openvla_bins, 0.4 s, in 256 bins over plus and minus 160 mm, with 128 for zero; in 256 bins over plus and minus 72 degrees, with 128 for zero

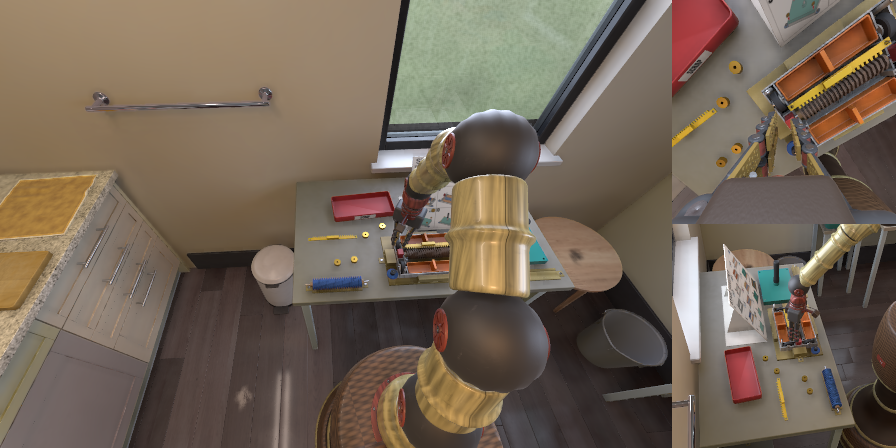R 230 57 1008, -1 60 80, 87 40 -28, 21. Base. Camera 951, 0 -60 -80

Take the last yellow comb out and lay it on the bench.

198 117 128 127 109 104 41 128 128 128
